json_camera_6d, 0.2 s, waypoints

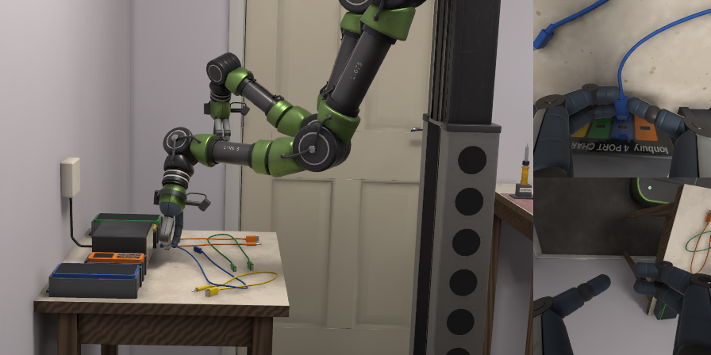R -133 -79 2350, 0 100 0, 21 0 -98, 25, tips 0 -22 129, 12 20 131, -12 20 131. L -225 162 1881, -12 96 24, -9 23 -97, 9, tips 0 14 128, 12 -11 130, -12 -13 130. Base. Camera 1347, 3 -98 -17
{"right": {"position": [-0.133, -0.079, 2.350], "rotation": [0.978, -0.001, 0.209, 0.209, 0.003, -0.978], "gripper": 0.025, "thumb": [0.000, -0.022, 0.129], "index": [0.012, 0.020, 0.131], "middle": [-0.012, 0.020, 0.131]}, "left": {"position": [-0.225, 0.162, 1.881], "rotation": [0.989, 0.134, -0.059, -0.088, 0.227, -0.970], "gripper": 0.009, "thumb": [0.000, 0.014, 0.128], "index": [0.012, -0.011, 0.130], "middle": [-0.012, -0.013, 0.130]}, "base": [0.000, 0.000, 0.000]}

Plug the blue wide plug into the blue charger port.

{"right": {"position": [-0.133, -0.079, 2.350], "rotation": [0.978, -0.002, 0.209, 0.209, 0.003, -0.978], "gripper": 0.025, "thumb": [0.000, -0.022, 0.129], "index": [0.012, 0.020, 0.131], "middle": [-0.012, 0.020, 0.130]}, "left": {"position": [-0.234, 0.162, 1.880], "rotation": [0.990, 0.123, -0.061, -0.089, 0.232, -0.969], "gripper": 0.000, "thumb": [0.000, 0.009, 0.125], "index": [0.012, -0.007, 0.128], "middle": [-0.012, -0.008, 0.127]}, "base": [0.000, 0.000, 0.000]}
